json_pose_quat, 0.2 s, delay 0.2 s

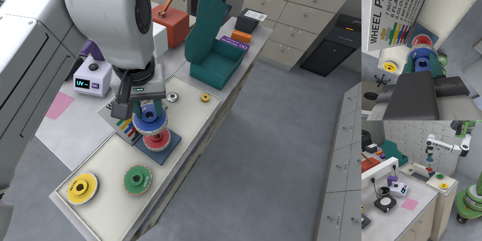R 702 312 209, 0 1 -100, 25 -97 -1, 40. Base. Head 8 60. Camera 508 205 520, 49 7 -87, 14 -99 0
{"arm": {"position": [0.702, 0.312, 0.209], "rotation": [0.004, -0.992, -0.124, 0.001], "gripper": 0.040}, "base": [0.000, 0.000, 0.000], "head": [0.140, 1.048]}

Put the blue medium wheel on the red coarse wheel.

{"arm": {"position": [0.702, 0.312, 0.182], "rotation": [0.004, -0.992, -0.126, -0.013], "gripper": 0.034}}
